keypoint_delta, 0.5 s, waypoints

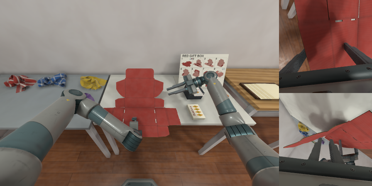R 213 499 541, -87 48 5, 18 42 -89, 26. L -32 665 346, 0 78 62, 0 -62 78, 128. Base. Head 0 43. Camera 1437, 0 69 73, 100 0 0

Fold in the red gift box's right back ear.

R480555523521542457527531522 L500504503502512496500502488 B500500500
